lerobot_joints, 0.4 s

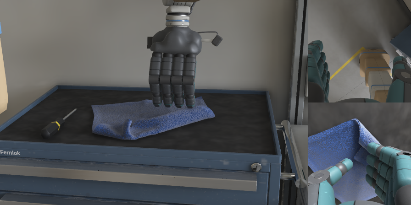R joints -5 71 68 79 -89 -155, 283 -693 57, -14 15 -98, -66 73 20, 32, tips 0 -30 180, 43 28 183, 14 28 183, -14 28 183, -43 28 183. L joints 49 13 57 15 -104 97, 652 241 98, 0 0 -100, 0 -100 0, 156, tips 0 97 180, 43 -93 183, 14 -93 183, -14 -93 183, -43 -93 183. Torso joints 729. Camera -586 -41 407, 79 -53 -32, -57 -82 -3
{"right_j1.pos": -4.9, "right_j2.pos": 71.0, "right_j3.pos": 67.9, "right_j4.pos": 78.6, "right_j5.pos": -89.0, "right_j6.pos": -155.3, "right_grip.pos": 21, "right_thumb_x.pos": 0.0, "right_thumb_y.pos": -30.4, "right_thumb_z.pos": 180.0, "right_index_x.pos": 42.7, "right_index_y.pos": 27.5, "right_index_z.pos": 183.1, "right_middle_x.pos": 14.2, "right_middle_y.pos": 27.5, "right_middle_z.pos": 183.1, "right_ring_x.pos": -14.2, "right_ring_y.pos": 27.5, "right_ring_z.pos": 183.1, "right_little_x.pos": -42.7, "right_little_y.pos": 27.5, "right_little_z.pos": 183.1, "left_j1.pos": 49.3, "left_j2.pos": 13.0, "left_j3.pos": 56.5, "left_j4.pos": 15.0, "left_j5.pos": -104.3, "left_j6.pos": 97.1, "left_grip.pos": 100, "left_thumb_x.pos": 0.0, "left_thumb_y.pos": 96.6, "left_thumb_z.pos": 180.2, "left_index_x.pos": 42.7, "left_index_y.pos": -93.4, "left_index_z.pos": 183.4, "left_middle_x.pos": 14.2, "left_middle_y.pos": -93.4, "left_middle_z.pos": 183.4, "left_ring_x.pos": -14.2, "left_ring_y.pos": -93.4, "left_ring_z.pos": 183.4, "left_little_x.pos": -42.7, "left_little_y.pos": -93.4, "left_little_z.pos": 183.4, "t1.pos": 728.5}

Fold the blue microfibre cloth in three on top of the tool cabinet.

{"right_j1.pos": -5.3, "right_j2.pos": 69.1, "right_j3.pos": 67.6, "right_j4.pos": 76.9, "right_j5.pos": -87.9, "right_j6.pos": -155.5, "right_grip.pos": 21, "right_thumb_x.pos": 0.0, "right_thumb_y.pos": -30.8, "right_thumb_z.pos": 179.7, "right_index_x.pos": 42.7, "right_index_y.pos": 27.5, "right_index_z.pos": 183.1, "right_middle_x.pos": 14.2, "right_middle_y.pos": 28.5, "right_middle_z.pos": 182.8, "right_ring_x.pos": -14.2, "right_ring_y.pos": 28.2, "right_ring_z.pos": 183.1, "right_little_x.pos": -42.7, "right_little_y.pos": 27.5, "right_little_z.pos": 183.1, "left_j1.pos": 49.3, "left_j2.pos": 13.0, "left_j3.pos": 56.5, "left_j4.pos": 15.0, "left_j5.pos": -104.3, "left_j6.pos": 97.1, "left_grip.pos": 100, "left_thumb_x.pos": 0.0, "left_thumb_y.pos": 96.6, "left_thumb_z.pos": 180.2, "left_index_x.pos": 42.7, "left_index_y.pos": -93.4, "left_index_z.pos": 183.4, "left_middle_x.pos": 14.2, "left_middle_y.pos": -93.4, "left_middle_z.pos": 183.4, "left_ring_x.pos": -14.2, "left_ring_y.pos": -93.4, "left_ring_z.pos": 183.4, "left_little_x.pos": -42.7, "left_little_y.pos": -93.4, "left_little_z.pos": 183.4, "t1.pos": 728.5}
